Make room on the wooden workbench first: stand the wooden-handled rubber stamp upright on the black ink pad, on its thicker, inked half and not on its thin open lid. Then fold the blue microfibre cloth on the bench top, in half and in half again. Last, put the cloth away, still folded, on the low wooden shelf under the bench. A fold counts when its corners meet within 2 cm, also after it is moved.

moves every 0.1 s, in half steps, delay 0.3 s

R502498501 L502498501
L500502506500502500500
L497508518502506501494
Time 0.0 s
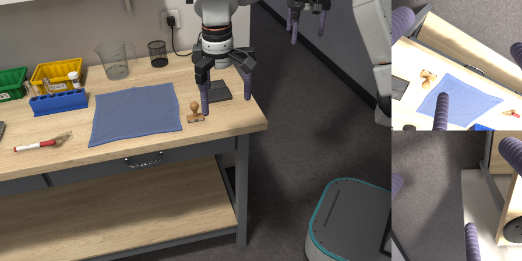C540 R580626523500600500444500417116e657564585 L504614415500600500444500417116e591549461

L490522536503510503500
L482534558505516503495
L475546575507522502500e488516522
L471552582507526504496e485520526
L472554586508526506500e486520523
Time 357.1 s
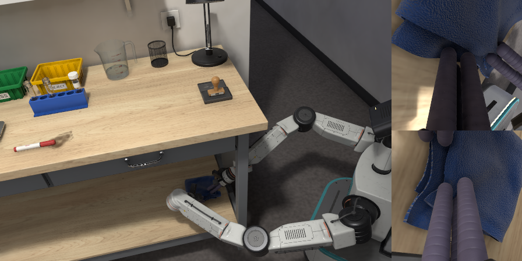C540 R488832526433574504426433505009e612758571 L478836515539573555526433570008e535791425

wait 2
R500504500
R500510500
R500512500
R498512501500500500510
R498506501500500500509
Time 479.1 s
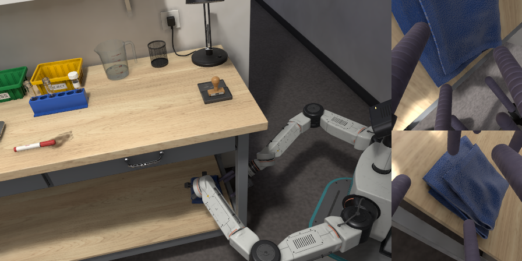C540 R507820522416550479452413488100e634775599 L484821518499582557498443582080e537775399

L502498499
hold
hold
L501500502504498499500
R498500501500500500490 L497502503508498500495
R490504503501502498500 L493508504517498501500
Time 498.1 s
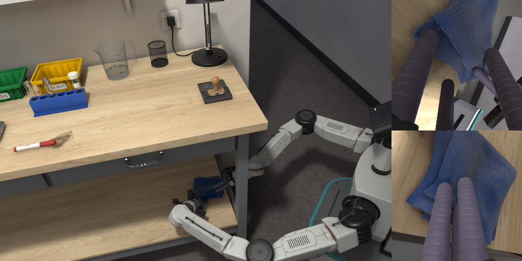C540 R495829526421561503439421503009e620774585 L477831515534551579499416555061e536792410

R502488501
R502494501
hold
L499504498
L499502498
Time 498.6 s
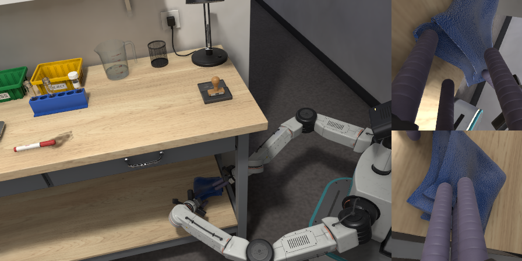C540 R494825526421561503439421503009e620771585 L477831515534551579499416555060e536792410

R502502501 L502494493
R504508501 L502486487498500501493
R504510501 L507478483500502500500
R502512501 L519474482502506501471
R502514499 L536482481507514502500
R502512499 L549496481511522501470
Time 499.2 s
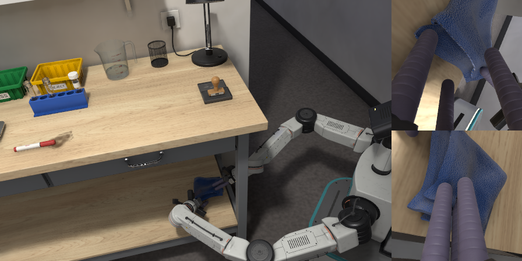C540 R494826526421561503439421503009e620771585 L477830514534552578499417555058e536791409

R502510499 L555506483513526502500
R502508501 L559506486513526502488
R502504501 L557504495508524500500
L554504505504522499500
R500498500 L551504510500520500500
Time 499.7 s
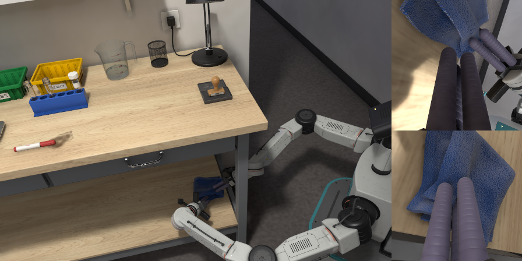C540 R495830526421561504439421503009e620773585 L487828509545546576508413548008e538792403

L550506514500518500500e502514512
L545504518500514500500
L541506519500512500500
L532502522500508500500
L522502525
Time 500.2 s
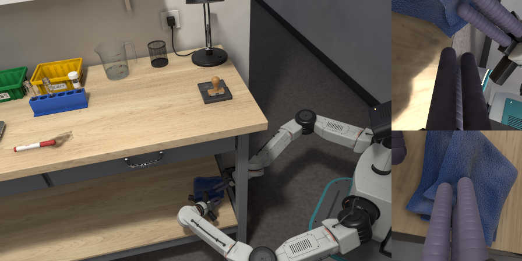C540 R495831526421561504439421503009e620774585 L501830510559544568517411542008e538794403

L518504526
L516504524
L515504523
L514502519
hold
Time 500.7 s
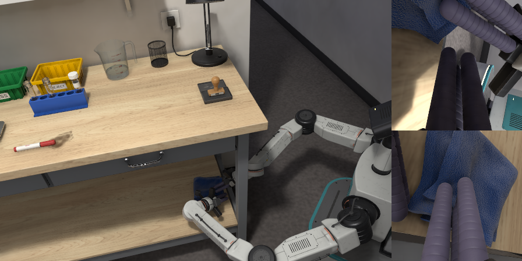C540 R495831526421561504439421503009e620774585 L509831516563543564519411541008e538796406

hold
L500498500
hold
hold
hold
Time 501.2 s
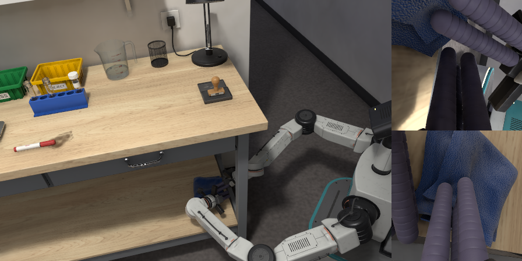C540 R495831526421561504439421503009e620774585 L512832520563543564519411541008e538797407

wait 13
L500496492
L497494482
L494494479501496502500
L492494481499490504500
R502500499 L486498488500482506500
R502504499 L481502493500476508500e516504455
R500508500 L479504494501472510500e518504450
